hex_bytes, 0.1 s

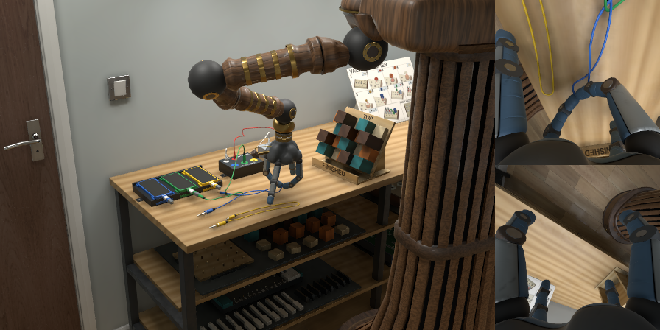R 884 654 2239, 0 100 0, -93 0 -38, 195, tips 0 -110 179, 109 0 179, 0 109 179, -109 0 179. L 117 899 1904, 0 100 1, -93 -1 36, 0, tips 0 9 165, 135 0 167, 0 -9 165, -127 0 171. Base. Camera 938, 0 39 92, 100 1 0

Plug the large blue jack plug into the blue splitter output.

800800800800800800000800800800800800800800800800800800800800800800800800800FFF800800800800800800800800800800800800800800800
